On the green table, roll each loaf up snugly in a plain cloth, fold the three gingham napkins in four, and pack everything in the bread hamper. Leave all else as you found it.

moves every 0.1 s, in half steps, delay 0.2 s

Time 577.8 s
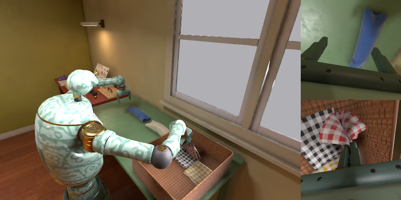C525 R560678458546582534566443549003e507623374 L439666591512599508580486559103e361618575

R471516487504500496500
R470516489504500496500
R468516487504500496500
R468518487505500494500
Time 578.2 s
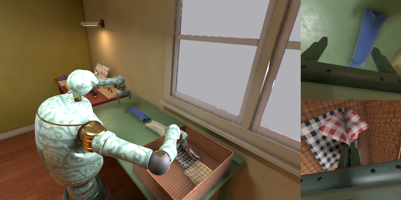C525 R554682455549580536564439547003e505625368 L439666591512599508580486559103e361618575

R473516488505500494500
R477514490
R484508494503498497500
R491504498
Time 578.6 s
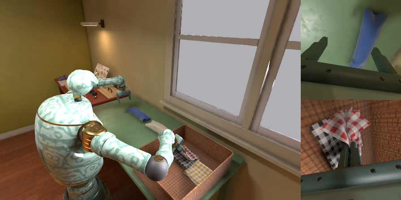C525 R548685452552576538562435545003e502627363 L439666591512599508580486559103e361618575

hold
hold
hold
hold
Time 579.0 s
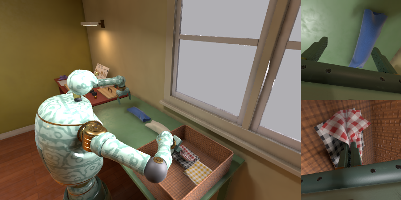C525 R546686452552575539561434545003e501627362 L439666591512599508580486559103e361618575

hold
R497504494
R495510490500502497500
R492516488
R492518488503500497500
R494516486
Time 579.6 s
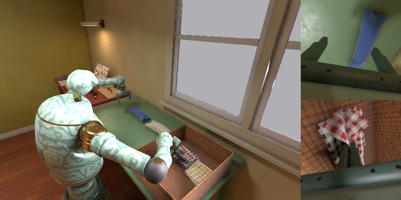C525 R546688450554575539560434544003e501628361 L439666591512599508580486559103e361618575

R494518483503500497500
R495518482
R496516483501500499500
R497514489501498499500e485526486
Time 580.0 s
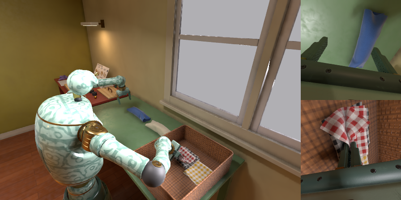C525 R544692447555573540559432543003e499629358 L439666591512599508580486559103e361618575

R499514486e475550480
R503512479501502499500e472548477
R505508483501502499500e479530484
R502504491e488516492
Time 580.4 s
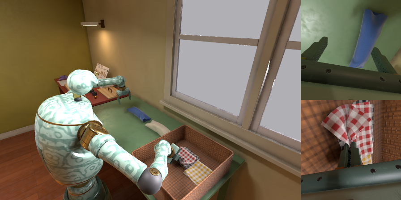C525 R544695444555573541559432544003e496635355 L439666591512599508579486559103e361618575

hold
hold
hold
hold
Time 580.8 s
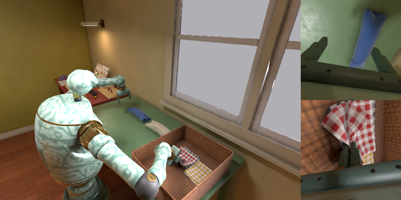C525 R545696442556572541558431543003e493639353 L439666591512599508579486559103e361618575

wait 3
R503494506500500500510
R507488510499500501536
R509484508497500503500
R506482505495500506500
R493486493492500509500
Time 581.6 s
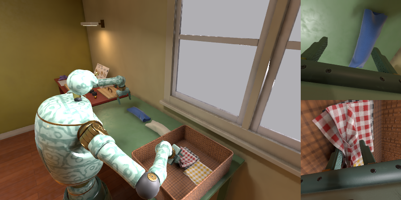C525 R546695444555573540559432543039e494639354 L439666591512599508580486559103e361618575

R478492483492500512500
R469494477492500512500
R469494477492500512500
R477486481489500515500
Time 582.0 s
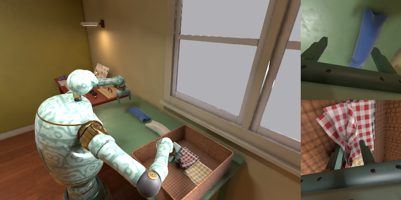C525 R543692442549579536564439547039e495637354 L439666591512599508580486559103e361618575

R483476489487500518500
R487468493487500518500
R490466496489500515500
R494466497492500512500
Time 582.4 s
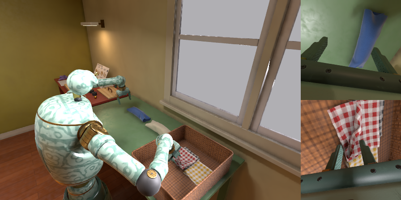C525 R538689438540587529570450552039e495634353 L439666591512599508579486559103e361618575

R496468499492500509500
R497474500493500507500
R499482501495500506500
R500490500
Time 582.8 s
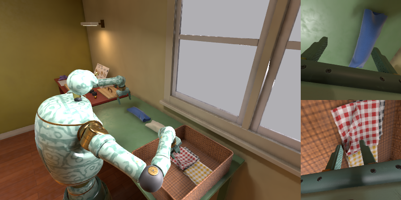C525 R537682438533592524573460555039e497632356 L439666591512599508580486559103e361618575

hold
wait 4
R501500499
hold
hold
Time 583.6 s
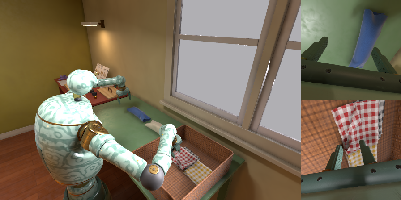C525 R537680438531593522574462556039e498632357 L439666591512599508580486559103e361618575

hold
R506500508500500503496
R512504519500500506491
R518508528500498508491
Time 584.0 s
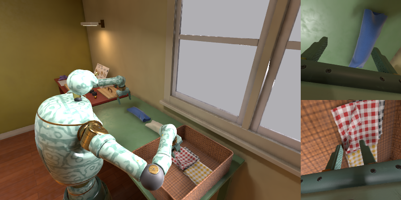C525 R538680438530593522574462555039e498632357 L439666591512599508580486559103e361618575

R521510533500498511491
R523508534500498511500
R523508534500498511493
R523508534500498511500
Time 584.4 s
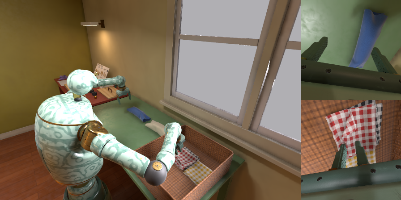C525 R542682444523595523576468556021e501634364 L439666591512599508579486559103e361618575

R523508534499498510497
R518508528499500507500
R512504516502500504500
R505500507
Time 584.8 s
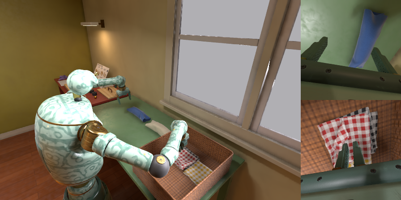C525 R547684452515596522578475557011e505636374 L439666591512599508579486559103e361618575

R501498501500500500500
hold
hold
R503502494502500504503
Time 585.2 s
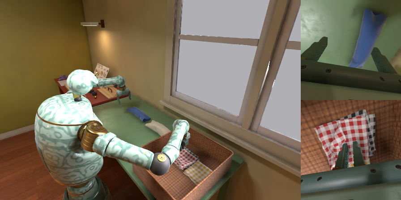C525 R548685453513596523578476557011e506637377 L439666591512599508580486559103e361618575

R507506487500498508497
R510510480500498511500
R510512477501498514500
R510516477501498517500
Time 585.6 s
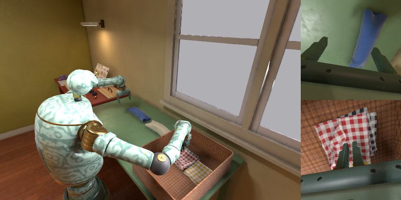C525 R549686452509597523579479558007e506637378 L439666591512599508580486559103e361618575

R508518480499498518497
R505520483501498520500
R502522486501498520500
R500526489501500517500
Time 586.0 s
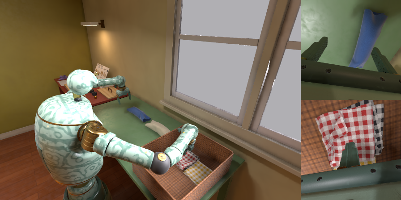C525 R551689447496597524580489559000e506637379 L439666591512599508579486559103e361618575

R500528492499500516500
R496528496499500516500
R491522498499500513500
R482512505500500508500
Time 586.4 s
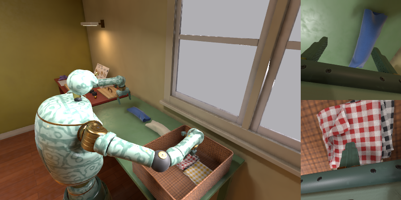C525 R551695445482595524580500560000e507638383 L439666591512599508579486559103e361618575

R476504511
R474500514
R472500515
R472498515
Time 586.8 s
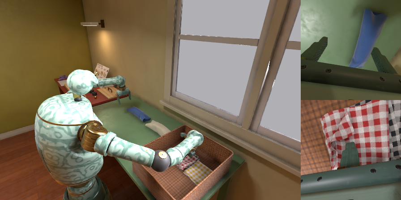C525 R547698447477594524580504560000e507640385 L439666591512599508579486559103e361618575

R471498514
R471498511
R469498510
R469498507
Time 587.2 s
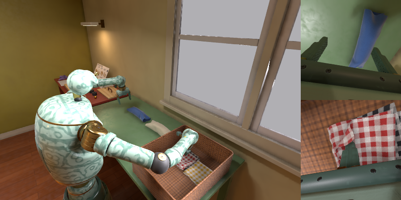C525 R541698450478594524580504560000e506641383 L439666591512599508580486559103e361618575

R469498507
R468498508
R468498508
R469500507
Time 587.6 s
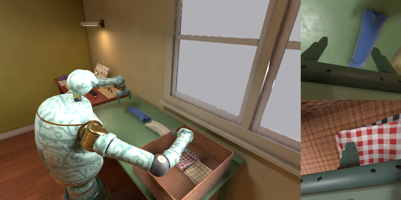C525 R535698452478595524580504560000e505642380 L439666591512599508580486559103e361618575

R471500506
R470496503501500499500
R472490498500500497507
R476484494500500497500
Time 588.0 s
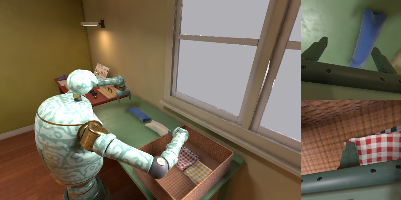C525 R528698454478595524580503560000e504643378 L439666591512599508580486559103e361618575

R484476494498500496504
R488472495500500494500
R493470496500500494504
R496470496498500496500
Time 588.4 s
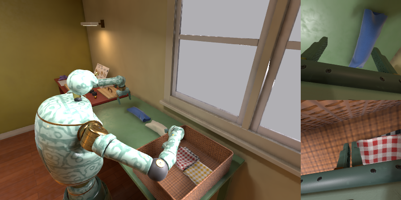C525 R524694453481595524580501560006e504642374 L439666591512599508580486559103e361618575

R498468496498500496504
R503470494497500494500
R505470491497500494503
R505470488497500494500
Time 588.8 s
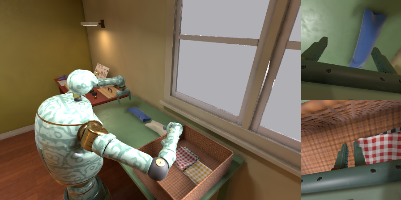C525 R523687452485596523580498559014e504639372 L439666591512599508580486559103e361618575

R507470487497500494504
R509472484498500496500
R511474485498500496500
R508480488498500496500
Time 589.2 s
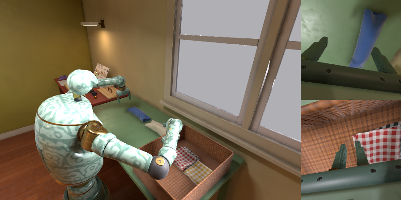C525 R525681449489597521580496559021e504635371 L439666591512599508580486559103e361618575

R504488493
R501492496
hold
hold
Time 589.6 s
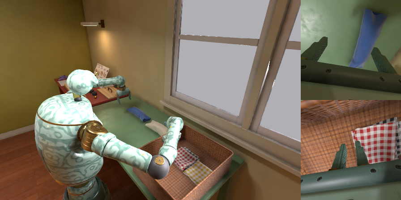C525 R526677447491598520580495559021e504633369 L439666591512599508580486559103e361618575

R500500500
R500496500500500500508
R504478504500500497500
R509454508498500496515
R512434516498500496500
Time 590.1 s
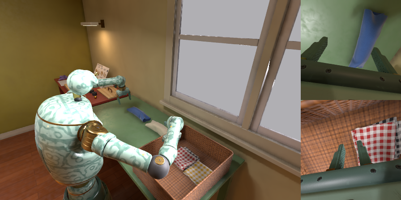C525 R527676447492598520580495559029e504632369 L440666591512599508580486559103e361618575

R514426529498500496517
R515440552497500494500
R511460570498500496509
R504476582498500496500
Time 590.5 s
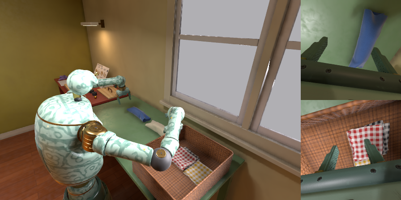C525 R530663452495598519580493559060e507627374 L439666591512599508579486559103e361618575

R495486585500500497509
R488492587
R485494587500500497509e502502583
R485494587
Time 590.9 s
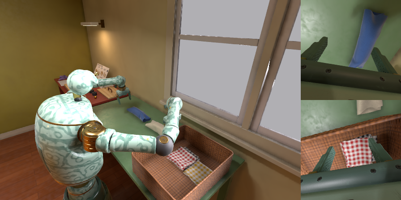C525 R530658470496598518580492560078e511624392 L439666591512599508580486559103e361618575

R485496587500500497504
R485504587
R485512584501500499503
R487524583
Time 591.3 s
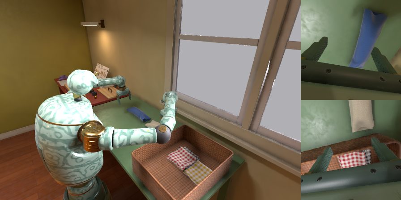C525 R527657489497599517580492560091e510623410 L440666591512599508579486559103e361618575

R486534580500500497504
R486544574
R486550569503500497503
R487556564
